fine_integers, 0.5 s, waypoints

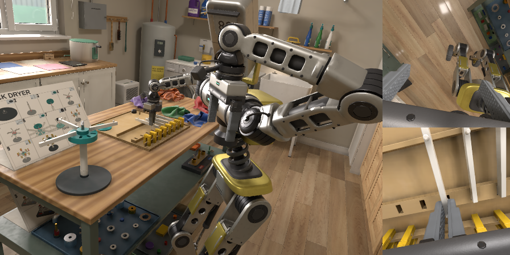R 215 -545 65, 0 0 -100, -69 -72 0, 7. L 198 277 388, 0 0 -100, 0 -100 0, 110. Base. Camera 478 857 631, -31 -88 -37, -95 29 11
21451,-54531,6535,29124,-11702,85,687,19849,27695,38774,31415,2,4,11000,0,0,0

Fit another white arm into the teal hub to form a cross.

26274,-47084,14587,31276,-2964,25,0,19861,27697,38772,31415,3,2,11000,-1,2,1
